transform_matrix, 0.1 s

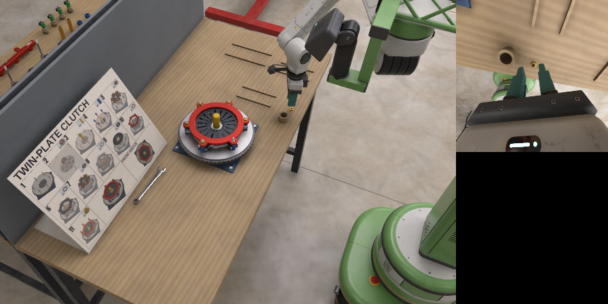R 623 -108 60, 0 0 -100, 39 -92 0, 28. Base. Camera 345 1072 1250, 26 -56 -79, -91 -42 0
matrix: 0.921 0.390 0.004 0.623 0.390 -0.921 0.002 -0.108 0.005 -0.001 -1.000 0.060; gripper: 0.028
base: 0.000 0.000 0.000

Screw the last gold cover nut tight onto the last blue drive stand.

matrix: 0.858 0.514 0.003 0.617 0.514 -0.858 0.003 -0.118 0.004 -0.001 -1.000 0.048
